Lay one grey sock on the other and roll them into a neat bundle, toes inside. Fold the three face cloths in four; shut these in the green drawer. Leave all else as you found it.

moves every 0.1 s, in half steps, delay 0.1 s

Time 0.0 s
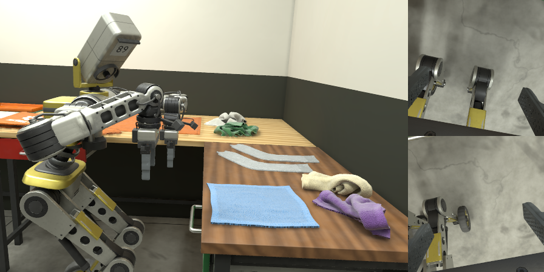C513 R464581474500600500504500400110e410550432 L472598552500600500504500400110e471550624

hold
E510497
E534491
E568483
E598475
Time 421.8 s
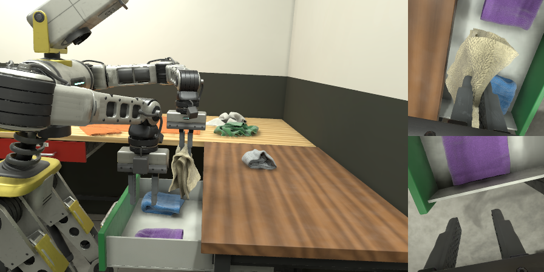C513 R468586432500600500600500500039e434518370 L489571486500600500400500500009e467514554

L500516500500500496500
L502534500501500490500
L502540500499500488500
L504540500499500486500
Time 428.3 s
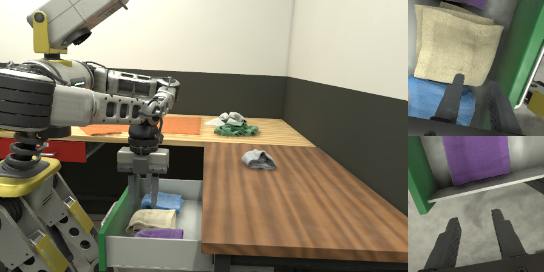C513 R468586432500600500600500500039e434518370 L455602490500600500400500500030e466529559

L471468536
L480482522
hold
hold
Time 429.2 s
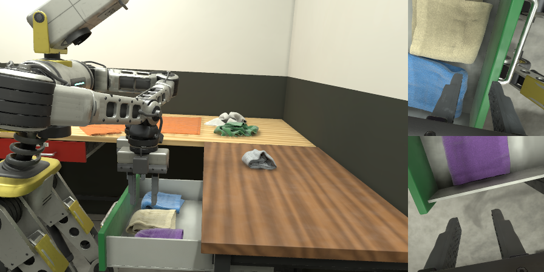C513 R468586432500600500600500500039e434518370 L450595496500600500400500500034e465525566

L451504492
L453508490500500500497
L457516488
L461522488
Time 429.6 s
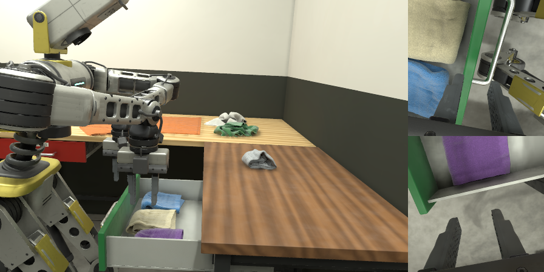C513 R468586432500600500600500500039e434518370 L439597494500600500400500500031e466528561

L469528489
L475534490
L483540490
L491546493
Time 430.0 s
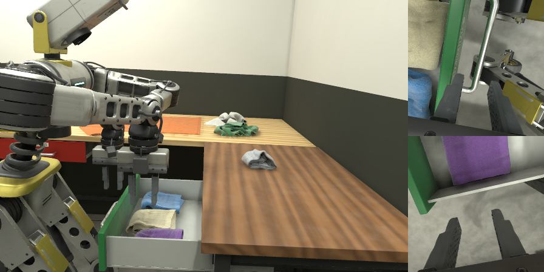C513 R468586432500600500600500500039e434518370 L432604492500600500400500501031e467533555

L497548494
L499548494
L498548498
L498550500e495520493
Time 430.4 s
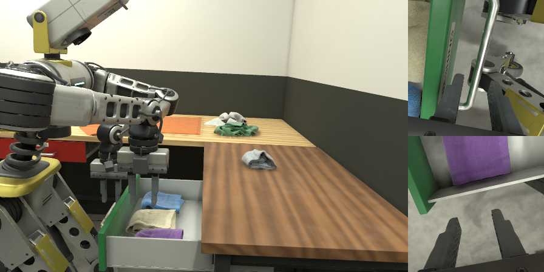C513 R468586432500600500600500500039e434518370 L431614491500600500400500500031e465540552

L500550500e493522491
L500546498
L500528500
hold
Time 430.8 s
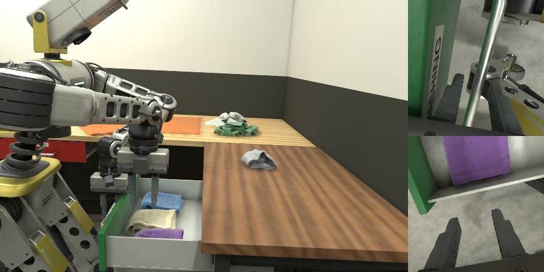C513 R468586432500600500600500500039e434518370 L431625491499600500400499500031e464546551

hold
L500500500500500500469
hold
hold
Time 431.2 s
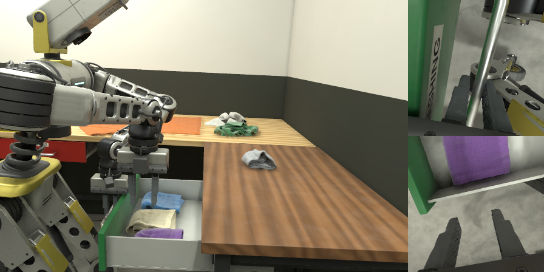C513 R468586432500600500600500500039e434518370 L431625491499600500400499500011e464546551

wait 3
L508500499
L516500499
L528500499501500494500
L544498500501500486500
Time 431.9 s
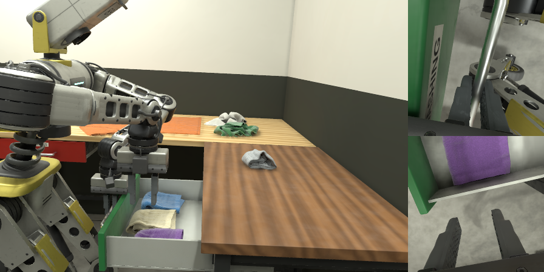C513 R467586432500600500600500500039e434518370 L431625491498600500400498500012e464546551

L558498499500500480500
L564498500500500478500
L570500500500502474500
L574500499501502472500
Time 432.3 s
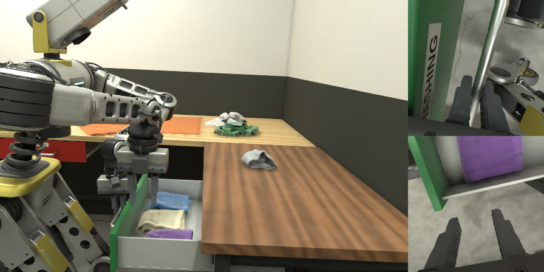C513 R468586432500600500600500500039e434518370 L440625491509600500400509500012e464545551

L576500499501500472500
L576500499499500472500
L576500499499502472500e504484496
L578500499501502472500e505484494
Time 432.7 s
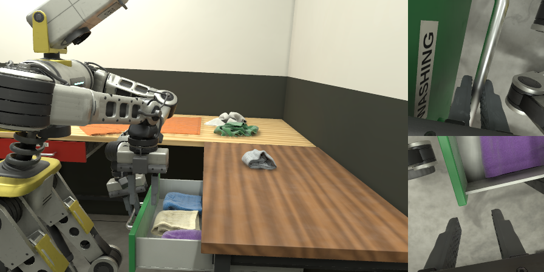C513 R468586432500600500600500500039e434518370 L452625491526597500403526499012e465543551

L578500499501502472500e505486494
L576500499499502472500
L574498501499502472500
L576498501501502472500
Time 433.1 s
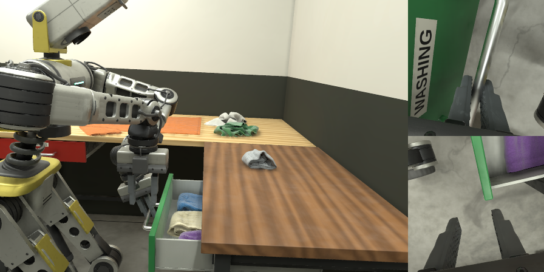C513 R467586432500600500600500500039e435518370 L465625491542591500409542499012e466540550

L576498501501502472500
L574498501501502472500
L570498500500502474500
L568496500500502476500e501498490
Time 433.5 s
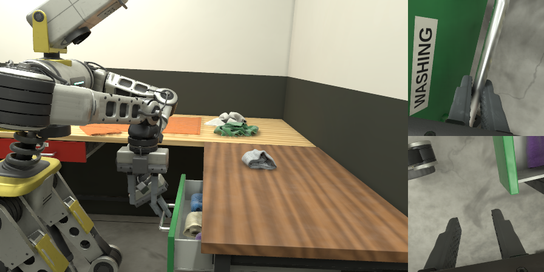C513 R468586432500600500600500500039e434518370 L477624491557582500418557500012e466541549

L564496500500500480500e503494492
L562496500501502484500
L556498501
L550498500
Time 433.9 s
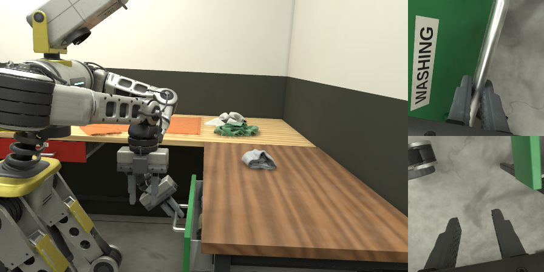C513 R468586432500600500600500500039e434518370 L487624491565576500424565500012e466540548

L544498500
L540498500
hold
L520498500
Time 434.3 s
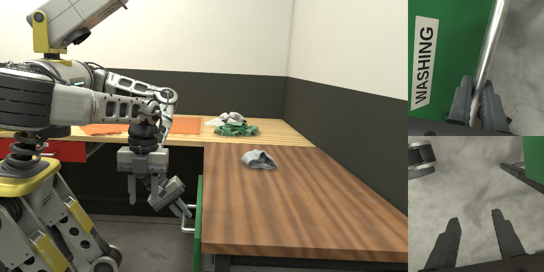C513 R468586432500600500600500500039e434518370 L493624491565576500424565500012e466540548

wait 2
L524498500
L532498501
L536498499
L536498499
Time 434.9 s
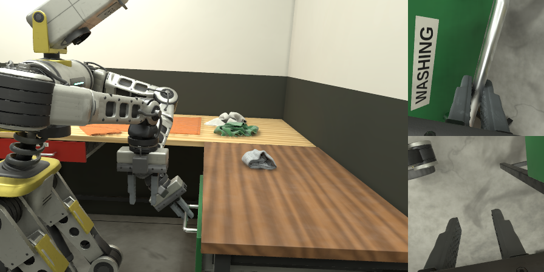C513 R467586432500600500600500500039e434518370 L494624491565576500424565500012e466540548

L534498501
L530498501
L526498500
L524498500
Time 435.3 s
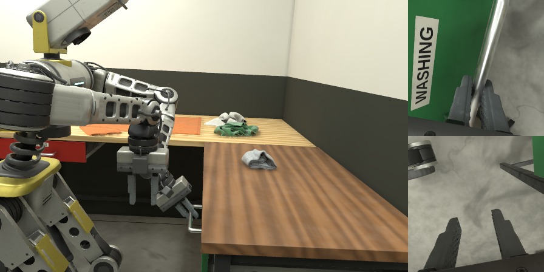C513 R468586432500600500600500500039e434518370 L498624491565576500424565500012e466539548

L522498500
hold
hold
L512498501e500496496
L504498500500500496518e500496496
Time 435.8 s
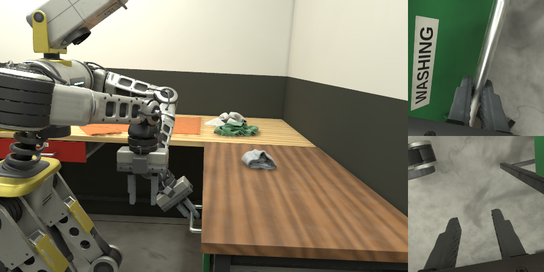C513 R467586432500600500600500500039e434518370 L499624491565576500424565500012e466539548

Le500498498
hold
hold
L494496499
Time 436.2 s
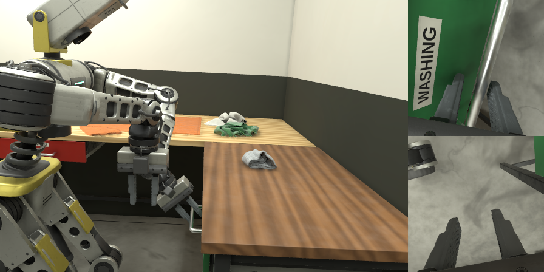C513 R468586432500600500600500500039e435518370 L499624491566575501425566500030e466539548

L476476502
L459454506500500500503
L451448514499500506500
L450450522499500514500e503458530
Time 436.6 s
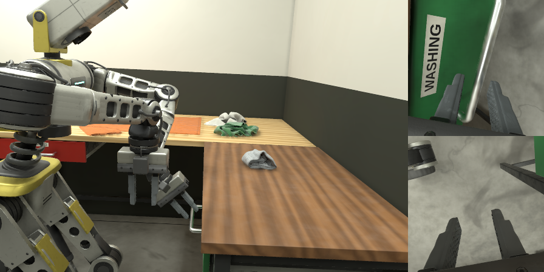C513 R468586432500600500600500500039e435518370 L494619491566575500425566500033e467536550

L449454530500500522500e502448540
L451456534500500526503
L454458542502500526500
L458458546502500526500
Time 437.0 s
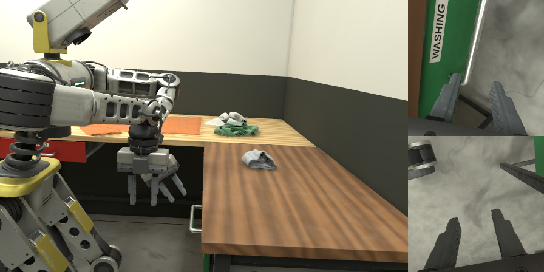C513 R468586432500600500600500500039e434518370 L483608497555584500416555500036e467526558

L461460551500500526500
L467462557500500526500
L470464562502500526500
L472464562502498526500
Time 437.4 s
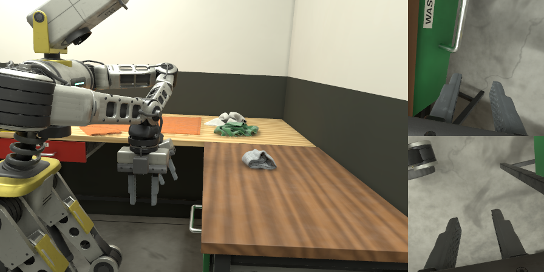C513 R468586432500600500600500500039e434518370 L475599509538593500407538500036e462516573

L474464562500498526500
L478466564500500526500e450468566
L480472566500500524500e446474563
L484478571500500524500
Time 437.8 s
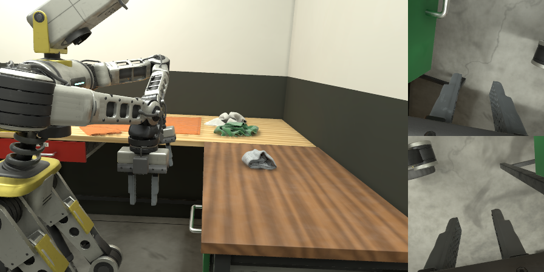C513 R468586432500600500600500500039e434518370 L469591523519598500402519500036e452509589

L485480573502500524500
L488482569502500522500
L492490541
L499498514500500504500
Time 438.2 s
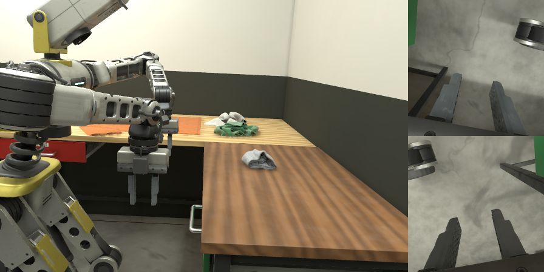C513 R468586432500600500600500500039e434518370 L466586538501600500400501500036e440508602

hold
hold
hold
hold
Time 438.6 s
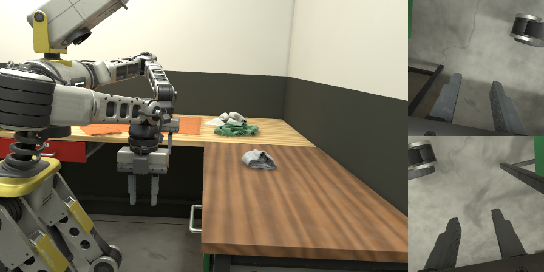C513 R468586432500600500600500500039e434518370 L465586540499600500400499500036e438508603

hold
hold
hold
hold
